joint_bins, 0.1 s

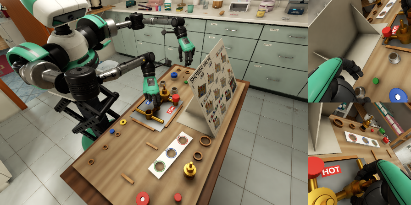R joints 102 11 -101 89 68 -108 138, 515 -30 71, 1 0 -100, 46 -89 1, 30, tips 14 24 124, 24 69 125, 6 68 125, -10 43 56, -22 42 51. L joints 95 62 -80 87 101 -61 -24, 595 271 145, 0 0 -100, -70 71 0, 47, tips 15 -15 124, 23 -77 125, 6 -78 125, -10 -40 66, -21 -39 59. Torso joints 204. Base. Camera 738 -545 604, -30 66 -69, 94 34 -8

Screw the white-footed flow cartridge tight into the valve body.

132 121 122 116 143 127 143 39 128 128 128 128 128 128 128 128 128 128 128 128 128 128 128 128 128 128 128 128 128 128 125 128 128 128 128 128 128 128 128 128 128 128 128 128 128 128 128 128 128 128
